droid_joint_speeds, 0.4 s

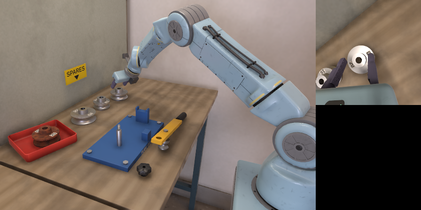R joints 22 55 -17 72 41 21 136, 717 -382 66, 57 -30 -77, -47 -88 0, 54. Torso joints 505. Base. Camera 227 547 446, 30 -86 -42, -94 -34 4

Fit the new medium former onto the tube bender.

[-0.01, 0.04, 0.05, 0.01, 0.03, -0.09, 0.02, 0.25, -0.002, 0.000, 0.000, 0.000]
